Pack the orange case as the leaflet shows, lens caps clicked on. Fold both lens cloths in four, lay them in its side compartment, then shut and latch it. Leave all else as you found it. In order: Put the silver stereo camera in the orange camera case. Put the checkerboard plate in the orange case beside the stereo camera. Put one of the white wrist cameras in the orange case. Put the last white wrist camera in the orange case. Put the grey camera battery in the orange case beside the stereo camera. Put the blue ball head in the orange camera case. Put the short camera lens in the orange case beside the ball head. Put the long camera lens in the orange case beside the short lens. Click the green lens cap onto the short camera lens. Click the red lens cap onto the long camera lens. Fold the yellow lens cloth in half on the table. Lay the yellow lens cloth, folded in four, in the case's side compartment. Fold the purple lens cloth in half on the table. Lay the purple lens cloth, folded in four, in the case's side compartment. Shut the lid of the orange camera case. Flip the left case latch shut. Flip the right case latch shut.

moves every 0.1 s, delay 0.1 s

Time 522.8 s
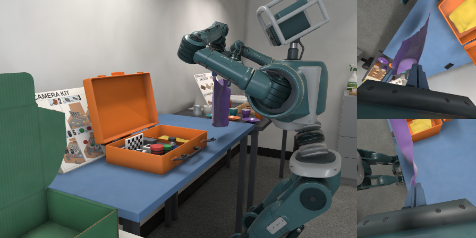C512 R567537661477591464416499554002e647520687 L544522621498589545400501494002e513492531

R511492513513498491500 L504517504504503500500
R510492512513498492500 L504515504503502500500
R509494509512498493500e492490500 L504513504503501500500
R507496507509498494500 L504511504502501500500
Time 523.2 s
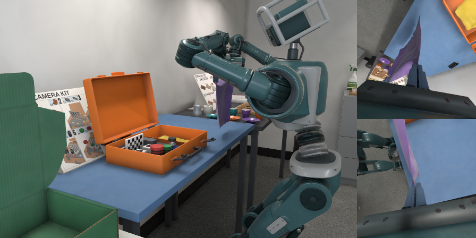C512 R571533666489598483414500551002e642517687 L546529623499587550400500498002e511496530

R505497505506499496500 L502508502501501500500
R502498503504499498500 L501505502501501500500
R501499501 L500502501
hold
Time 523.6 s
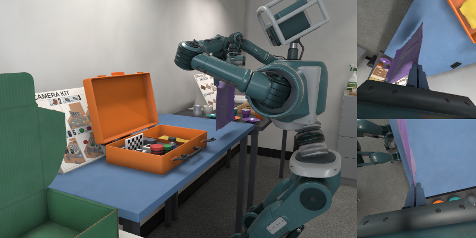C512 R573532668495599492413499549002e640514687 L547532624500585552400500499002e511498531

hold
hold
hold
hold
